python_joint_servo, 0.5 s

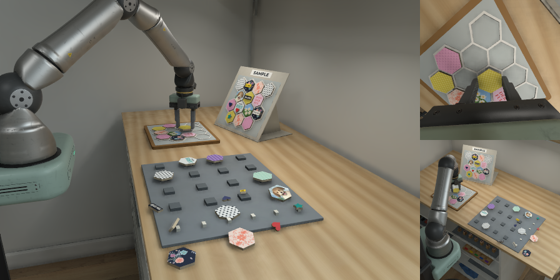R joints -23 47 14 87 -13 48 -18, 537 318 859, 0 0 -100, 87 -50 0, 49. Torso joints 514. Camera 264 -940 1230, 27 91 -32, 96 -29 0
arm.servo_j([-0.405, 0.822, 0.243, 1.511, -0.232, 0.839, -0.322])
arm.gripper.move(0.049)
torso.move(0.514)

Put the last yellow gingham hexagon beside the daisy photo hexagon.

arm.servo_j([-0.405, 0.830, 0.241, 1.514, -0.234, 0.826, -0.322])
arm.gripper.move(0.043)
